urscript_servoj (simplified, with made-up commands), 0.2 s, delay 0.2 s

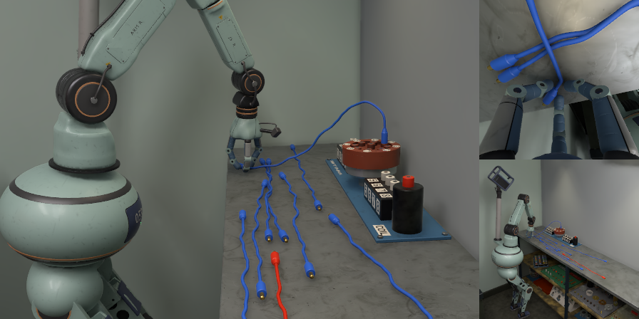R joints -29 29 117 8 28 165, 339 240 15, -8 11 -99, -80 -60 0, 22, tips 0 -19 147, 15 9 145, -17 10 147. Torso joints 276. Base. Camera 331 -1282 432, 0 97 -25, 100 -1 -5
servoj([-0.5076, 0.4989, 2.0497, 0.1451, 0.4924, 2.8712])
rq_move(216)
set_thumb([0.000, -0.019, 0.147])
set_index([0.015, 0.009, 0.145])
set_middle([-0.017, 0.010, 0.147])
set_torso([0.276])
set_base([0.000, 0.000, 0.0000])

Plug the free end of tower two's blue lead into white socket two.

servoj([-0.5071, 0.5059, 2.0484, 0.1549, 0.4889, 2.8605])
rq_move(231)
set_thumb([0.000, -0.016, 0.147])
set_index([0.012, 0.006, 0.146])
set_middle([-0.013, 0.007, 0.147])
